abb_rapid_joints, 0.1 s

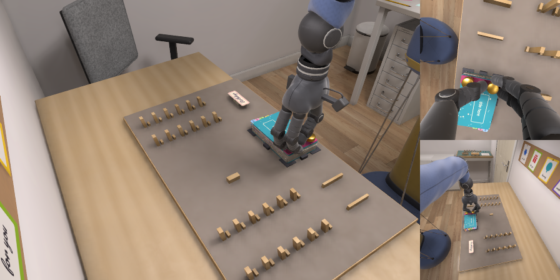R joints 107 26 -105 107 -79 11 161, 725 -52 73, 1 0 -100, 99 15 1, 13, tips 0 -17 176, 15 11 177, -15 26 178. Torso joints 619. Base. Camera 1160 328 571, -35 -66 -67, -87 50 -3
MoveAbsJ [106.7,26.0,-104.7,106.8,-78.7,11.4,161.3], vmax, fine, tool0;
g_MoveTo 12.6;
Set_thumb [0.0,-16.7,175.9];
Set_index [15.2,11.2,176.7];
Set_middle [-15.2,25.7,178.0];
Set_torso [618.9];
Set_base [0.0,0.0,0.0];

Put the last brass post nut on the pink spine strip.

MoveAbsJ [106.6,26.0,-104.8,106.8,-78.8,11.4,161.0], vmax, fine, tool0;
g_MoveTo 26.3;
Set_thumb [0.0,-24.7,175.9];
Set_index [15.2,24.2,177.7];
Set_middle [-15.2,31.7,178.0];
